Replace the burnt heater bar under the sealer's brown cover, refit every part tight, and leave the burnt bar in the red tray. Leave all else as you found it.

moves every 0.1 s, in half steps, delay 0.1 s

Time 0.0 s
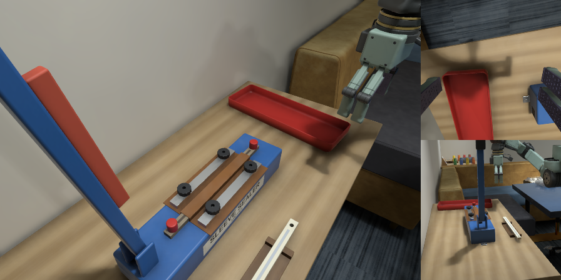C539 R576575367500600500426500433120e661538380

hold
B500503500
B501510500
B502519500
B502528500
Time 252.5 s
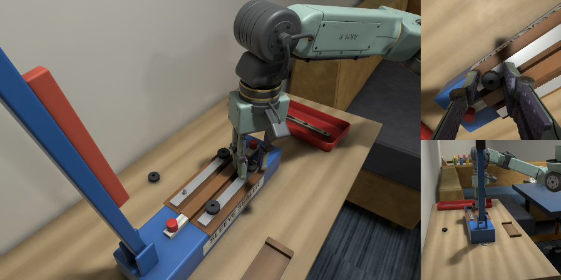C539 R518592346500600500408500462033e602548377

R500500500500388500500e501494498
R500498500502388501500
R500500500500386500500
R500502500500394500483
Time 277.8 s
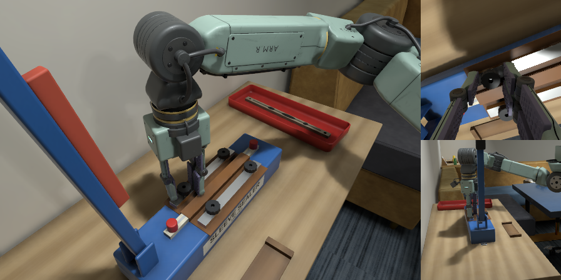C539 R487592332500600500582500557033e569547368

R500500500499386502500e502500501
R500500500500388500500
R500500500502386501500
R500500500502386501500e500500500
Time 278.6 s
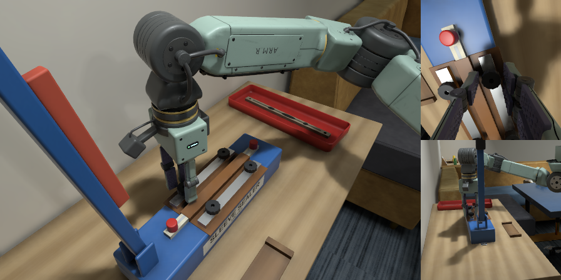C539 R487592333500600500435500576033e568548368

R500500500500390500500
R501500498500388500500
R500502500500386500500e503492499
R500500500500388500500
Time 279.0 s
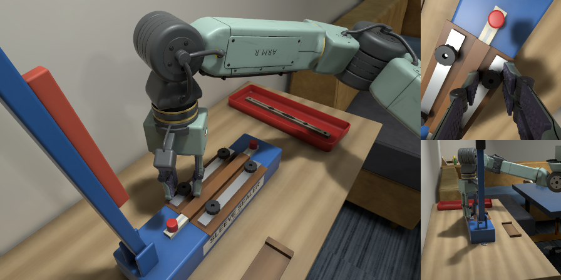C539 R487592332500600500400500503033e568550369

R502496501500386500500
R500500500500390500500e502500501
R500502500500386500500e505486498
R500498500500388500500
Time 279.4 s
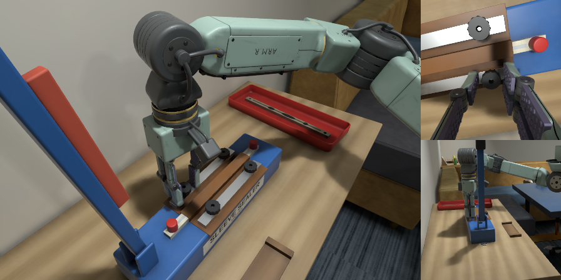C539 R487592333500600500430500428033e568549369

R499500502500388500500
R499500502500388500500
R500500500500394500483
R500500500499432502500
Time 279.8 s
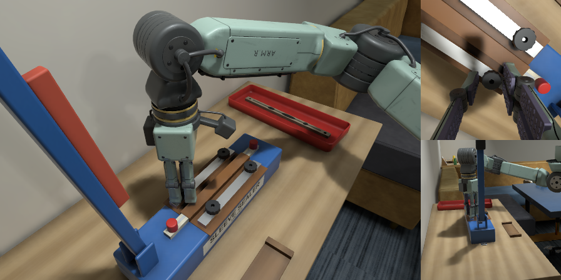C539 R487592333500600500506500400033e568551369

R500502500500470500500
hold
R500500500
hold
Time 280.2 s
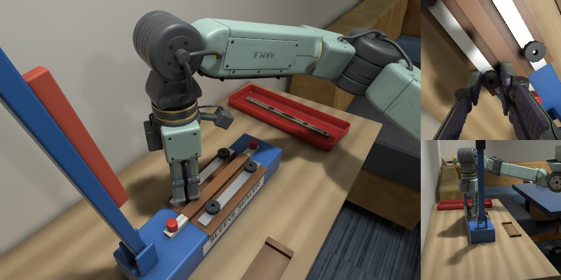C539 R487592333500600500528500404024e567553369

hold
R500500500500546500500
R500500500500594500500
R500500500500612500500
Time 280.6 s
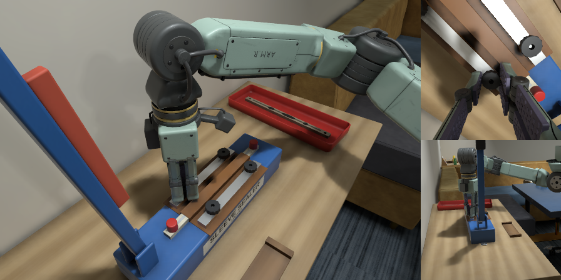C539 R487592333500600500506500400024e567552369

R500500500500614500500
R500500500500614500500
R500500500500614500500
R499500502500612500500
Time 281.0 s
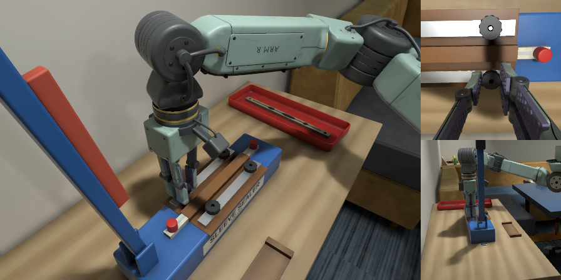C539 R487592333500600500430500429024e569548368

R499500502500614500500
R499500502500616500500
R499500502498614499500
R499500502498614499500
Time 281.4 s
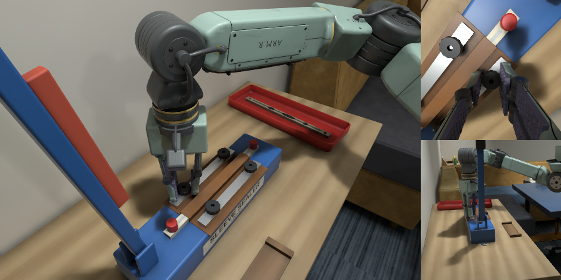C539 R487592332499600500400499505024e570542367

R499500502501614498500e500488496
R499500502501614498500
R499500502501614498500e498502499
R501500503498612499500e497506501
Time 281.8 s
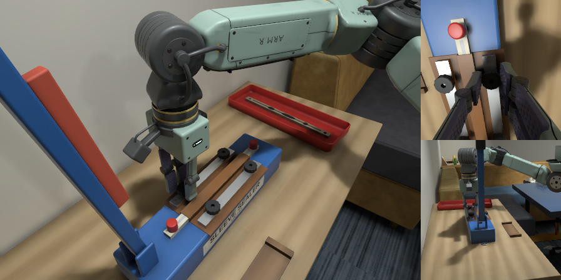C539 R487592332500600500437500577024e571538366

R501500503498612499500
R501500503498614499500e499502502
R501500503499614497500e497506501
R502500501499612497500e497506501
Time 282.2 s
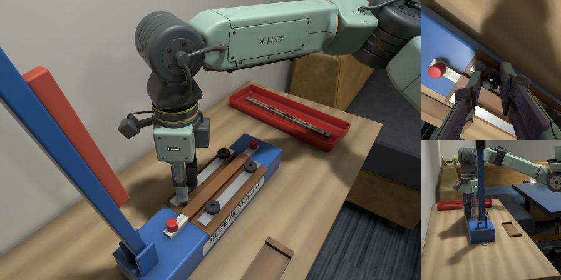C539 R487592332499600500515500599024e571538366

R502500501500612500500e499506502
R502500501500614500500
R502500501500614500500e499504502
R502500501498614499500
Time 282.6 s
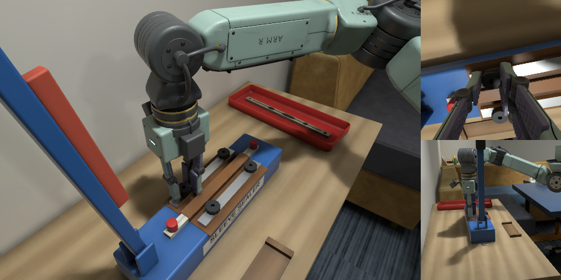C539 R487592333500600500584500555024e571538366

R502500501498612499500e503494499
R502500501500614500500e499504502
R502500501500612500500
R502500501498614499500
